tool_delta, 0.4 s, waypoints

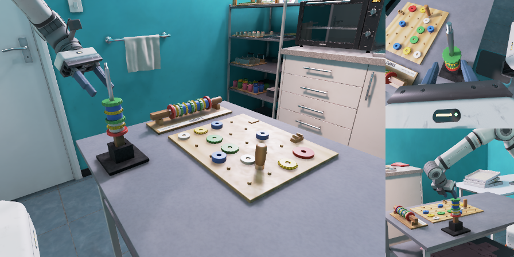R -258 175 664, 61 71 -35, -51 1 -86, 51. Base. Camera 389, -2 42 91, 100 4 0

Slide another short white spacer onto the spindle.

R518426517498500502500 B500500500
